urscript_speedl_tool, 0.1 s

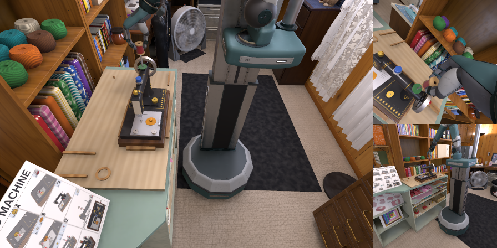R -178 404 760, 5 100 2, -100 5 -8, 22, tips 16 25 124, 22 61 126, 4 63 125. Base. Camera 1606, 2 75 66, 100 -2 0

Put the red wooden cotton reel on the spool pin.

speedl(in_tool([0.016, -0.003, 0.012, 0.02, 0.03, -0.01]), a=5)
rq_move(234)
set_thumb([0.000, 0.000, 0.000])
set_index([0.000, 0.000, 0.000])
set_middle([0.000, 0.000, 0.000])
set_base([0.000, 0.000, 0.00])
